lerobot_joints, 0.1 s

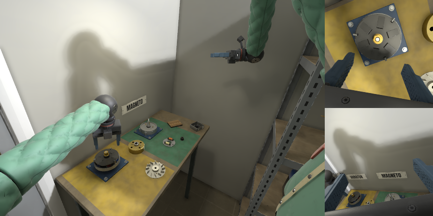R joints 146 -9 131 129 116 105 -133, 663 -411 518, 80 59 -7, 58 -80 -14, 110. L joints 77 48 -82 108 72 -85 -142, 782 208 159, 17 -1 -99, -37 -93 -6, 80. Torso joints 742. Base. Camera 232 433 624, 62 -64 -44, -71 -71 4
{"right_j1.pos": 145.6, "right_j2.pos": -9.2, "right_j3.pos": 130.9, "right_j4.pos": 129.4, "right_j5.pos": 115.9, "right_j6.pos": 105.1, "right_j7.pos": -132.7, "right_grip.pos": 100, "left_j1.pos": 77.0, "left_j2.pos": 48.0, "left_j3.pos": -82.1, "left_j4.pos": 108.2, "left_j5.pos": 72.4, "left_j6.pos": -85.4, "left_j7.pos": -142.1, "left_grip.pos": 73, "t1.pos": 742.0, "forward.pos": 0.0, "left.pos": 0.0, "turn_left.pos": 0.0}

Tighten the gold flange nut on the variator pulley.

{"right_j1.pos": 145.5, "right_j2.pos": -9.1, "right_j3.pos": 131.0, "right_j4.pos": 129.2, "right_j5.pos": 116.0, "right_j6.pos": 105.0, "right_j7.pos": -132.6, "right_grip.pos": 100, "left_j1.pos": 76.3, "left_j2.pos": 51.9, "left_j3.pos": -80.3, "left_j4.pos": 117.6, "left_j5.pos": 65.3, "left_j6.pos": -84.4, "left_j7.pos": -125.4, "left_grip.pos": 73, "t1.pos": 742.0, "forward.pos": -0.1, "left.pos": 0.0, "turn_left.pos": 0.0}
